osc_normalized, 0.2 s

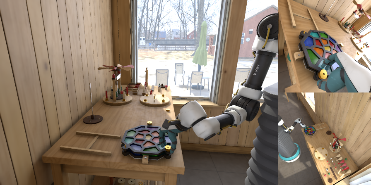R 372 -378 50, 0 0 -100, -13 -99 0, 37, tips 15 20 124, 24 72 125, 6 73 125, -10 41 57, -22 40 52. Base. Camera 864 56 489, -59 -76 -29, -79 61 0

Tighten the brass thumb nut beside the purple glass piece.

[0.005, -0.002, 0.077, 0.001, 0.001, 0.014, 0.15, 0.001, 0.007, 0.006, 0.000, -0.007, 0.000, 0.000, 0.000, 0.000, 0.000, 0.005, 0.021, 0.000, 0.005, 0.013, 0.000, 0.000, 0.000]
